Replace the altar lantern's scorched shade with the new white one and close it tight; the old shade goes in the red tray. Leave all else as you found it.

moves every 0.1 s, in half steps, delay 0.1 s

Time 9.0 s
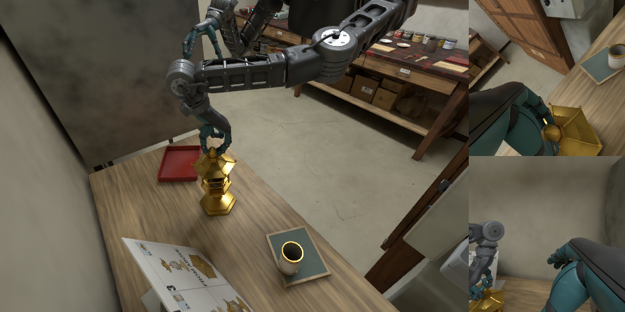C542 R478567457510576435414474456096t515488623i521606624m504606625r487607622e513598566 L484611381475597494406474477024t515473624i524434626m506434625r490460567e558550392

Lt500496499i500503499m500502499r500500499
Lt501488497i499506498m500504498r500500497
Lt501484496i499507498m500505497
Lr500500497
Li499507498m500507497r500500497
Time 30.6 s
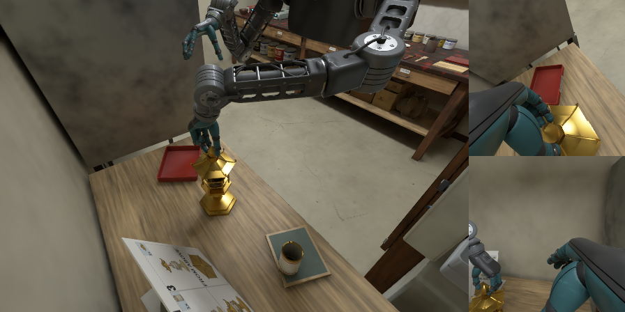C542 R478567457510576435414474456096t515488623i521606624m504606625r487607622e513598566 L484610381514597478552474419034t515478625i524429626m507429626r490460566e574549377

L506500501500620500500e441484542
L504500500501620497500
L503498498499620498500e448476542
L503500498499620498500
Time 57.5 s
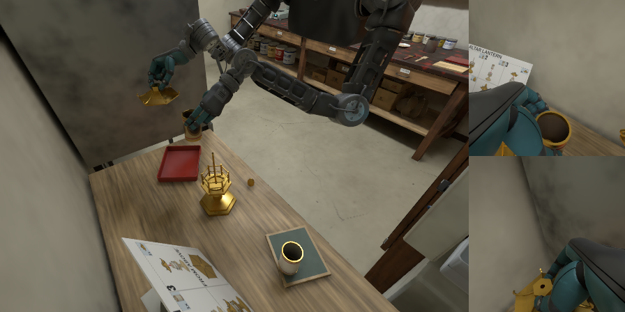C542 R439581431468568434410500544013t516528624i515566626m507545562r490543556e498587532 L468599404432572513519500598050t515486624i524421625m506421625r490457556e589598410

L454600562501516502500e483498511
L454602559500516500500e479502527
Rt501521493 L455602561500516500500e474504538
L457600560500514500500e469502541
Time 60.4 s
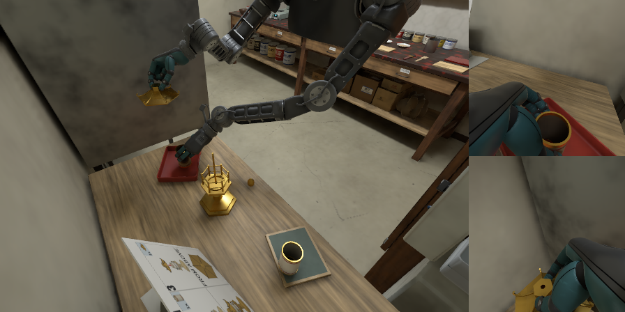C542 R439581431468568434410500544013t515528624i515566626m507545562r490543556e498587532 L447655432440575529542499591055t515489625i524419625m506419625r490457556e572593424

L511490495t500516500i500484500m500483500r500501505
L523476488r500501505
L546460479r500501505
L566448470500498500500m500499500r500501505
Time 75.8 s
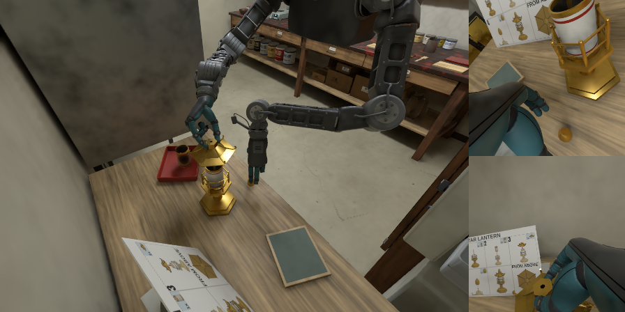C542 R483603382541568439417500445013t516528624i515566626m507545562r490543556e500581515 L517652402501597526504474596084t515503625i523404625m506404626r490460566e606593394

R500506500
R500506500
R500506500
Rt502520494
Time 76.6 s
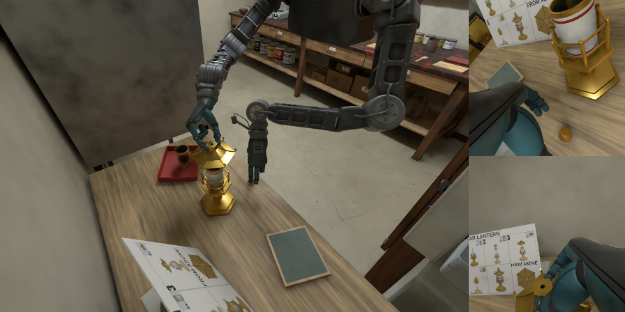C542 R483605382541568439417500445013t516527624i515566626m507545562r490543556e501582515 L516653402501597526504474596083t515502625i523405625m506404626r490460566e606593394

R500532500 L495542503t500491500i500511500m500512500
R498532501 L495550503t500491500i500512500m500512500
R499530503 L496550500t500491500i500506500m500511500
R501526502 L497544499t500491500i500505500m500506500
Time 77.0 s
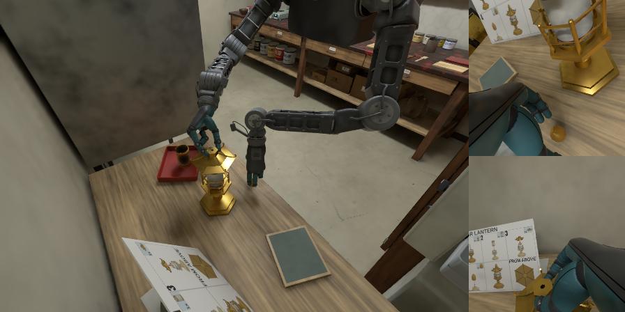C542 R483611382541568439417500445013t516527624i515566626m507545562r490543556e502583515 L515662402501597526504474596052t515489625i523422626m506422626r490460566e605595396

R500522500 L500536500t500501499m500502499
R500518500 L501528502t500496499i500506499m500504499r500500499
L502516499t500499500i500501500m500501500r500501500
R500502500 Lt500492499i500503499m500503499r500500499
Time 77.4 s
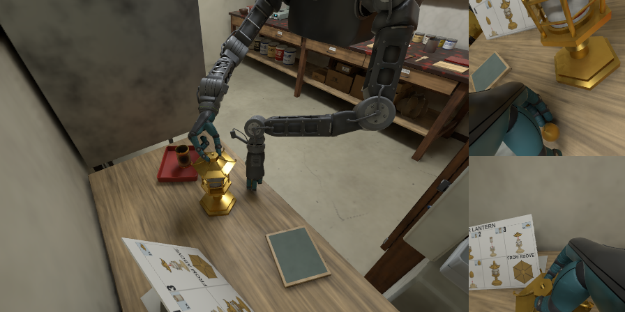C542 R483616382541568439417500445013t516527624i515566626m507545562r490543556e503584515 L515669402501597526504474596041t515484624i523427625m506427625r490460566e604596399

Lt500497500i500499500m500498500r500500501
Lt500499500
Rt501516496i503484496 Lt500497501i500503501m500504501
Rt500505499i501494499 Lt500496500m500504500
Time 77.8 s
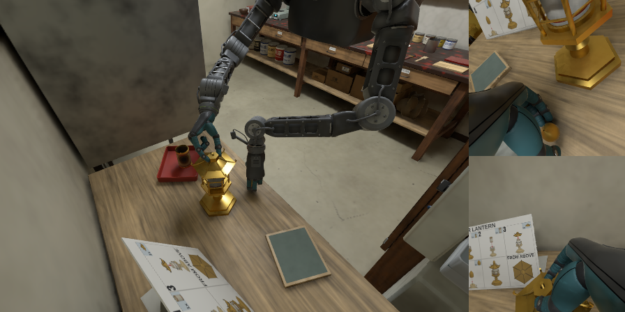C542 R483616382541568439417500445013t516527624i515566626m507545562r490543556e503584515 L515669402501597526504474596038t515480624i523427625m506426625r490460566e604596399

Rt500499500i500501500 L499500498t500495500i500505500m500505500
Rt500497500i499503500 Lt500495500i500506500m500505500
R500502500t501496500i500505500 L499500498500502500500i500506500
Rt500484499i500516499m500499505r500498504 Lt500496500i500506500m500505500
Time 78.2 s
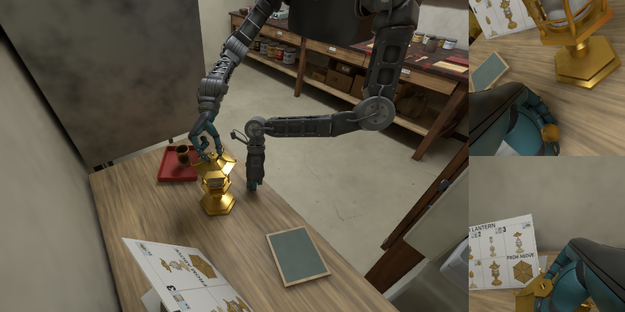C542 R483616382541568439417500445017t515524625i515569626m507545562r490543556e503584515 L515669401501597526504474596026t515474624i523433626m506433625r490460567e604596399

Rt500483500i500517500m500499506r500499505 L500500500500500500500t499500500i500501500m500505500
R500500500t499488500i500511500m500500506r500499505 Lm500503500
Rm500500506r500499505 Lt500493499i500504499m500501499r500500499
Rt500499500m500500505r500499504 Lt501488497i500507498m500503498r500500497
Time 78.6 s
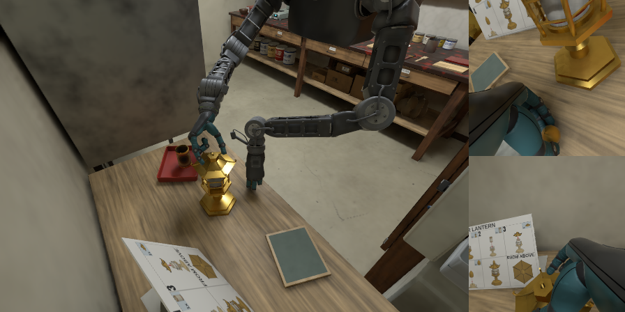C542 R483616382541568439417500445042t515508625i515585626m507544569r490542561e503584515 L515669401501597526504474596024t515475625i524435626m506436626r490460567e604596399

Rr500499504 Lt501490497i500505498
Rm500500502 Lt501490497i499506498r500500497
Lr500500497
Lt501491498r500500497
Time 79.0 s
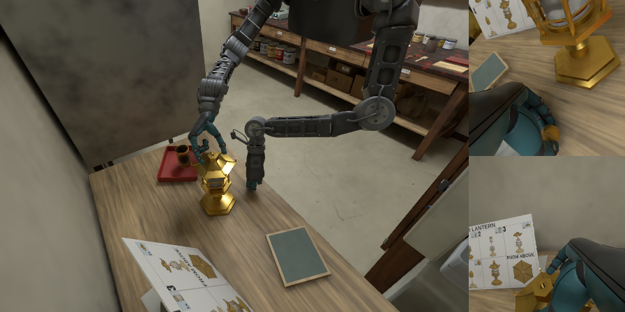C542 R483616382541568439417500445042t515508624i515585626m507544574r490540566e503584515 L515669401501597526504474596021t515473624i524436625m506436625r490460563e604596399

Re515510498 Lm500504498r500500497
Re533524493
Re546530488 Lr500499497
Re552528484
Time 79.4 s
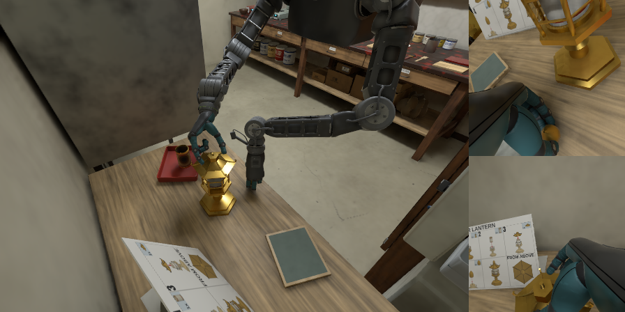C542 R483616382541568439417500444042t515508624i515585626m507544574r490540566e506587514 L515669401501597526504474596021t515473624i524436625m506436625r490460559e604596399

R502500499e552522482
Re554520481 Lt502491498r500499498
Re554516478
Re553512476
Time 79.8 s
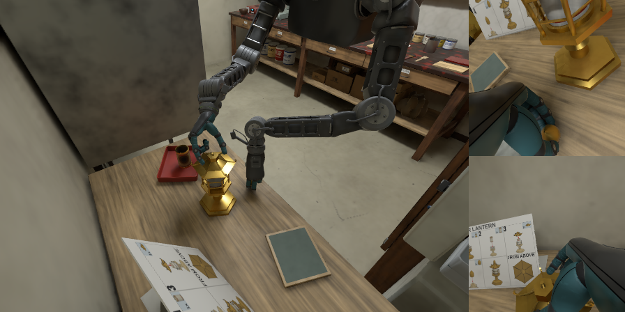C542 R483616382541568439417500444042t515508624i515585626m507544574r490540566e517591510 L515669401501597526504474596021t515473624i524436625m506436625r490458556e604596399

R500502500
R500502500
L500498500
hold
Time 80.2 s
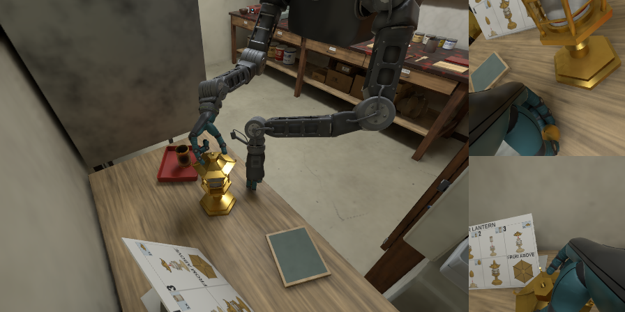C542 R483616382541568439417500444042t515508624i515585626m507544574r490540566e524593507 L515669401501597526504474596022t516473624i524436625m506436625r490458556e604596399

Lt501489498r499499500
R498498501
R491496513 Lm500505498r500499500
R482492528e477506531 Li499507498
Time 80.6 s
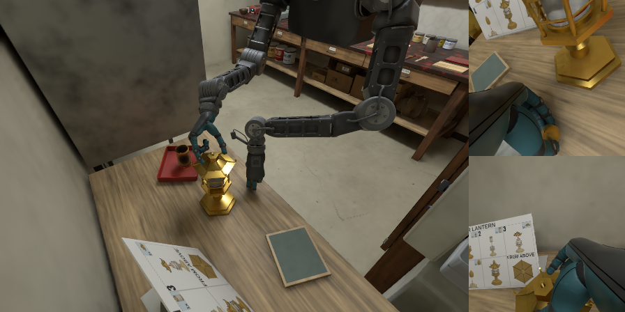C542 R483616382541568439417500445042t515508624i515585626m507544574r490540566e524593507 L515669401501597526504474596021t516472624i524436625m506436625r489457556e604596399

R473486552500502500500e451510561
R467480575500506500500e437512589
R477480599501518502500e451520613
R495480614503532501500e468522626 L500498500
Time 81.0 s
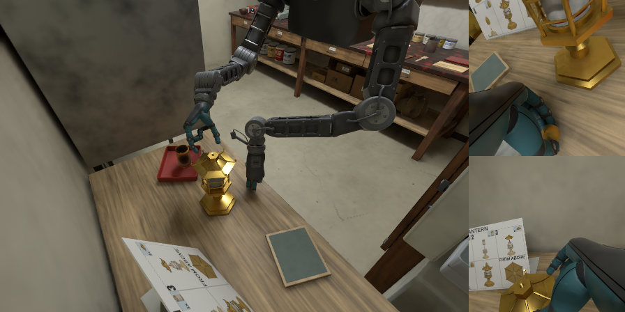C542 R477613394538568438415500448042t515508624i515585626m507544574r490540566e516595518 L515669401501597526504474596021t516472624i524436625m507436625r490457556e604596399

R511482620503540501500e499528619 L502486499500496500500
R515482618503540501500e542538594 L500468500500490500500
R513482607503538501500 L499440498500484500500e497492488
R510484595503534501500 L498418497500478500500t502488497i498507498e493488485
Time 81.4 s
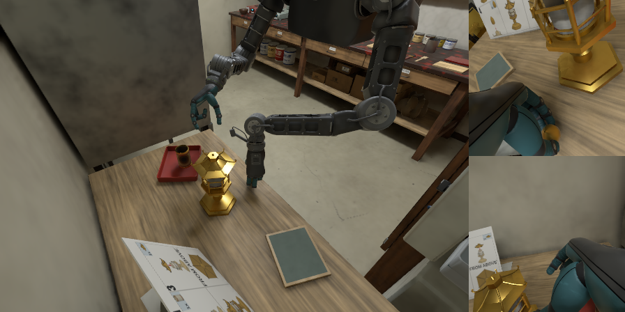C542 R478609419519570431404500473042t515508624i515585626m507544574r490540566e515601542 L515664402500596526500474596021t516472624i524436625m507436625r490457556e604596399

R504488571503526501500 L490396492500472500500t502487497i498508498m499506498e484488486
R501492547502518499500 L485384491500470500500e474488493
R498496523 L484378489500468500500e464486494
L481378488500468500500e456478490
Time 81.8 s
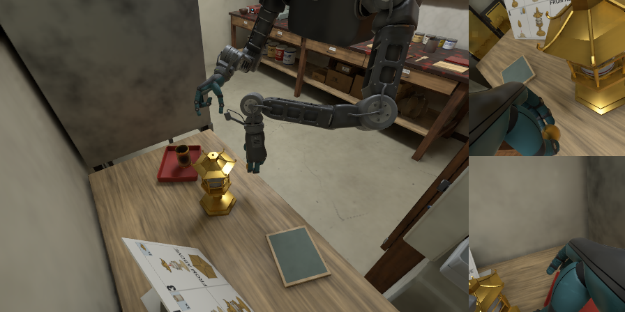C542 R479607432507570429401500490042t515508624i515585626m507544574r490540566e524606551 L513643400494597525481474595021t516472624i524436626m506436625r490457556e602594396

L478388490500470500500e447442453
L476400489500474500500e444398417
R501500497 L475404478499472498500e440372412
L463400471501466497500e434366433
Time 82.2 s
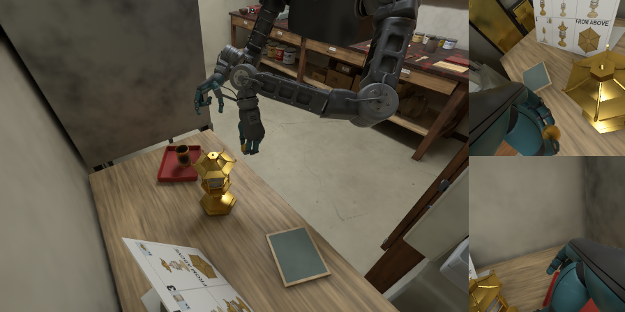C542 R479607432507570429400500490042t515508624i515585626m507544574r490540566e525606552 L509621398489597523462474589021t516472624i524436626m506436625r490457556e592582387

L444408464501458497500e424378465
L423432452498448497500e413402500
L413462448497446495500e406424528
L417486450495450496500t500487497e411438542
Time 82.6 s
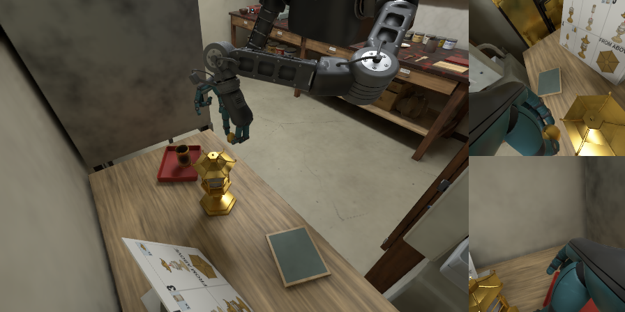C542 R479607432507571429400500490042t515508624i515585626m507544574r490540566e525606552 L496605389484597518435476572021t516472624i524436626m506436625r490457556e577558379

L434502459496462498500e429458544
L460516473497478499500e454484536
L483520487e477498519
L495514496
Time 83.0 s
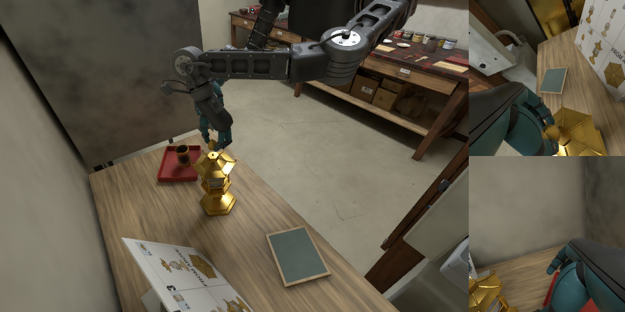C542 R479607432507571429400500490042t515508624i515585626m507544574r490540566e525606552 L484606382483598512419479555021t515472625i524436626m506436625r490457556e562549387

hold
hold
L506504494505500508500
L511508491512500519500
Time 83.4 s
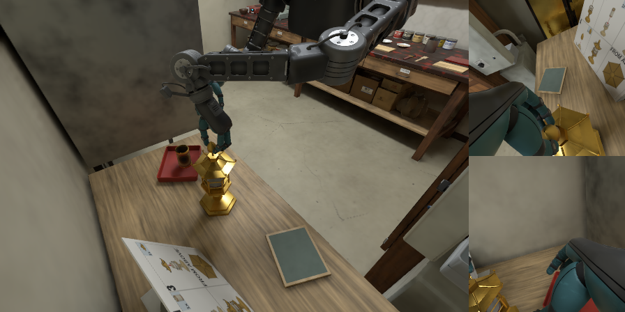C542 R479607432507571430400500490042t515508624i515585626m507544574r490540566e525606552 L484607381482598512420478555021t515472625i524436626m506436625r490457556e561549388

L513510490513500520500
L507510496511500514500
L500508500
L498504501
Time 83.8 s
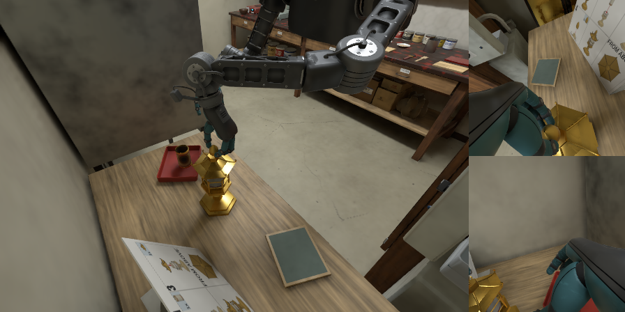C542 R479607432507571430401500490042t515508624i515585626m507544574r490540566e525606552 L485609380471593520423464553021t515472625i524436626m506436625r490457556e569552382

L497504502
L496504505
L494504506
L493504507498500497500
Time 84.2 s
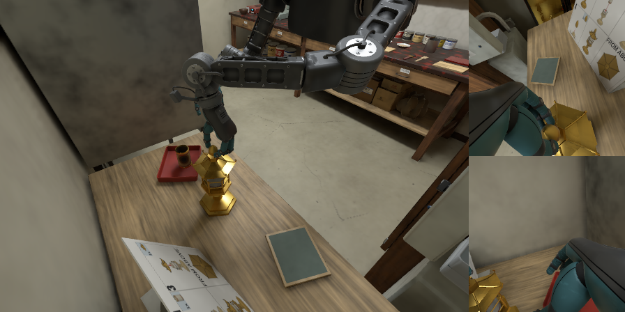C542 R479607432507571429400500490042t515508624i515585626m507544574r490540566e525605552 L485609381471593520423464553021t515472625i524436626m506436625r490457556e569553382

L493500504495500492500
L494498506490500487500
L494498506489500486500
L498498504489500486500
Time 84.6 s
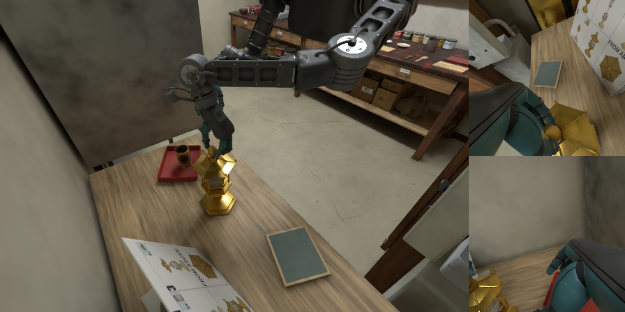C542 R479607432507571429400500490042t515508624i515585626m507544574r490540566e525606552 L484610381477596516421472554021t515472625i524436626m506436625r490457556e565552385

L498500501494500490500
hold
hold
L500500500500518500500
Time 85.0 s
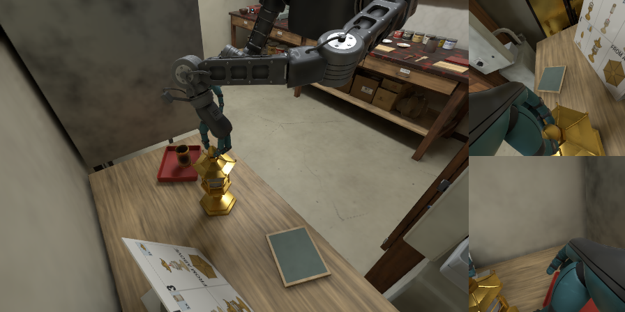C542 R479607432507571429400500490042t515508624i515585626m507544574r490540566e525606552 L484610381483598512419479555020t515471625i524435626m506436625r490457556e561551389

L499500498500538500500
L498500497500570500500e526488470
L495500496500596500500
L493500497500610500500
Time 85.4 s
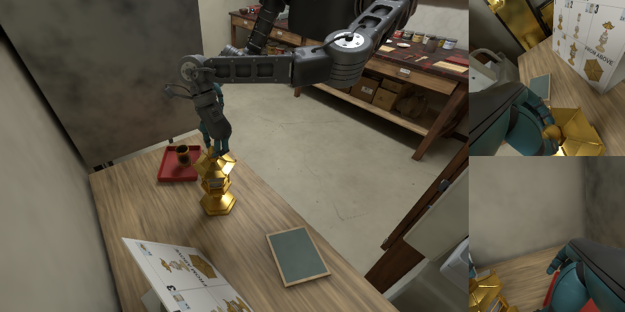C542 R479607432507571430400500490042t515508624i515585626m507544574r490540566e525606552 L484610381488598517444479580020t515471625i524435626m505436625r490457556e564550386

L493500497500612500500e552484456
L492500498500612500500
L492500498500612500500t503488496i498509497
L493500500500614500500e548488468
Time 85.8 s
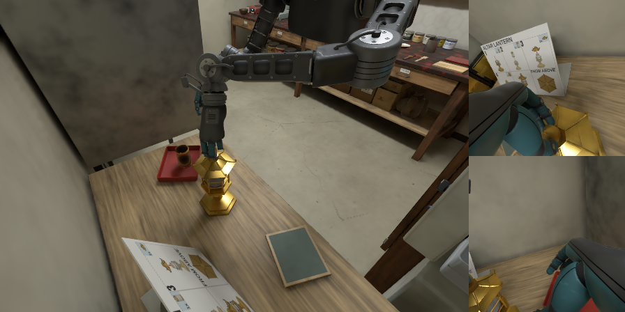C542 R479607432507571429401500490042t515508624i515585626m507544574r490540566e525606552 L484610381505598520519479596020t514472625i524436626m505436625r490457556e574547377

L492500503501614502500
L493500504503610501500
L493500504502608499500
L496500505500606500500e517488489
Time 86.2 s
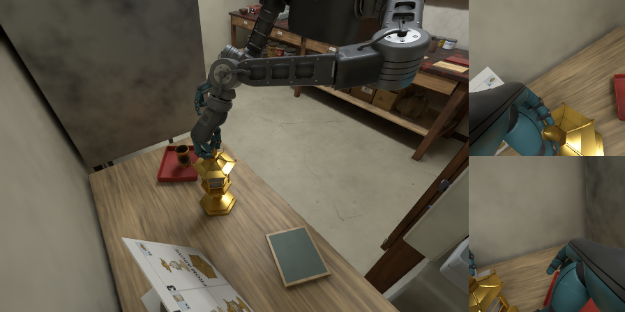C542 R479607432507570429401500490042t515508624i515585626m507544574r490540566e525606552 L484610381518598511582479553021t515473624i523437625m505437625r490457556e583545371

L496500505500602500500
L499500506502598499500
L499500506502596499500t501486497i499507498m501503499
L501500506502596499500
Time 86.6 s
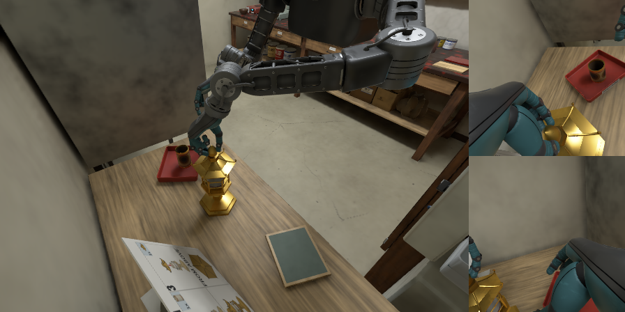C542 R479607432507571429400500490042t515508624i515585626m507544574r490540566e525606552 L483610381521598497597479485021t516473624i523437625m505438625r490457556e584545370

L501502506502598499500e469508519
L503502505502602499500
L504502507500608500500
L506502506500612500500
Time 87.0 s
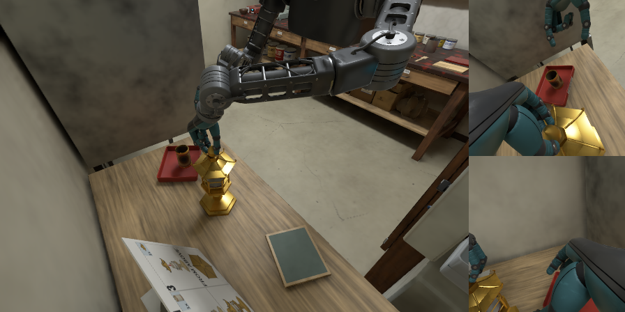C542 R479607432507571429400500490042t515508624i515585626m507544574r490540566e525606552 L483610381513598484563479426021t516473624i523437625m506437625r490457556e578547374

L508502505501614497500
L507502503501614497500e428488554
L507502503501614497500t500486496
L508502502499614498500e437480554
